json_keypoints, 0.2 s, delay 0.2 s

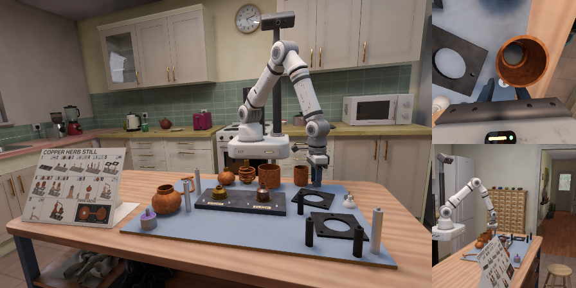R 417 320 35, 0 0 -100, -98 -19 0, 43. Base. Camera 1360 196 402, -93 -30 -20, -29 95 -7
{"arm": {"points": [417.3, 319.9, 154.8, 448.0, 325.6, 34.8, 386.6, 313.6, 34.8]}, "base": [0.0, 0.0, 0.000]}

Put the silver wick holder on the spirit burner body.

{"arm": {"points": [417.4, 320.0, 154.6, 438.2, 323.8, 34.6, 396.6, 315.6, 34.6]}}
